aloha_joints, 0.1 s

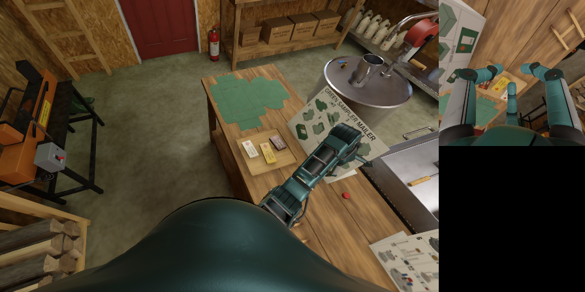R joints 46 35 83 -13 -79 -162, 434 -406 252, 0 0 -100, -41 91 0, 37, tips 0 -27 152, 23 13 152, -23 13 152. Torso joints 819. Base. Head 1 57. Camera 100 2 900, 54 1 -84, 3 -100 0
[0.808, 0.606, 1.445, -0.226, -1.387, -2.834, 0.25, 0.000, -0.027, 0.152, 0.023, 0.013, 0.152, -0.023, 0.013, 0.152, 0.819, 0.000, 0.000, 0.000, 0.026, 1.001]

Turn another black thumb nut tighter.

[0.813, 0.604, 1.449, -0.221, -1.388, -2.839, 0.25, 0.000, -0.027, 0.152, 0.023, 0.013, 0.152, -0.023, 0.013, 0.152, 0.819, 0.000, 0.000, -0.083, 0.026, 1.001]
